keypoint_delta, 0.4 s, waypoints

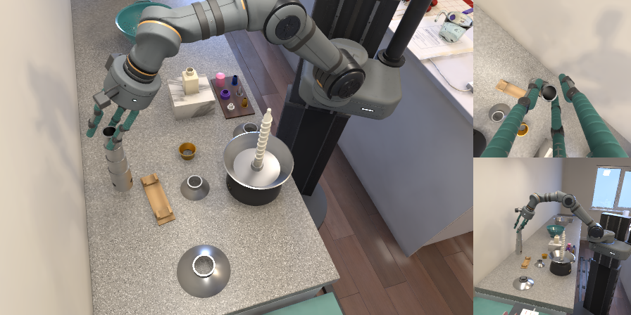R -256 638 524, -50 86 -12, -84 -51 -20, 43. Base. Camera 912, 6 80 60, 100 -8 0

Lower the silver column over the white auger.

R600391515499497500507503499 B500500500
